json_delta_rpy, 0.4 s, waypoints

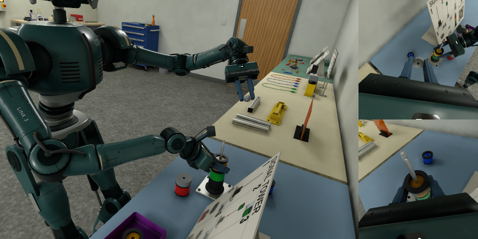R 615 82 103, 57 63 -53, 74 -68 -1, 49. L 624 239 296, 48 -57 -67, -86 -45 -24, 27. Base. Camera 753 -576 549, -38 83 -42, 89 46 10

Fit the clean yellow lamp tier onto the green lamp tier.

{"right": {"position": {"x": 0.0, "y": 0.0, "z": -0.1}, "rotation": {"roll": 0.0, "pitch": -0.1, "yaw": 0.0}, "grip": 0.54}, "left": {"position": {"x": -0.2, "y": -0.1, "z": 0.2}, "grip": 0.15}, "base": {"forward": -0.2, "left": -0.2, "turn_left": 0.0}}
